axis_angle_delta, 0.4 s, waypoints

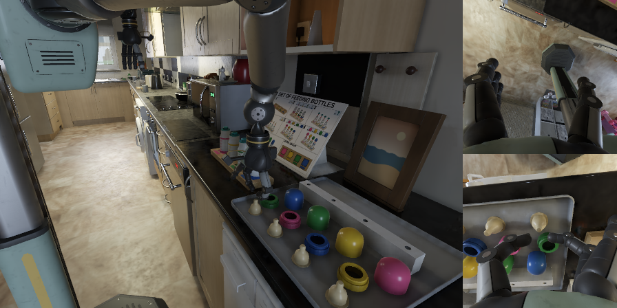R 408 -380 977, 0 0 -100, 27 96 0, 24, tips 0 -22 129, 23 103 129, 0 20 131, -23 103 129. L 364 318 1300, 0 1 -100, 0 -100 -1, 126, tips 0 76 145, 23 -74 147, 0 -74 147, -23 -74 147. Base. Camera -18 -794 1331, 59 72 -37, 77 -63 0

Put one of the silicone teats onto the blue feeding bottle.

right position: -0.1 -0.1 -3.0; rotation: -0.62 -0.37 0.69 0.7; gripper: 2.4; thumb: 0.0 0.0 0.0; index: 0.0 0.0 0.0; middle: 0.0 0.0 0.0; ring: 0.0 -0.1 0.0
left position: 0.0 0.0 0.0; rotation: -1.00 0.01 -0.01 0.1
base: 0.0 0.0 0.0
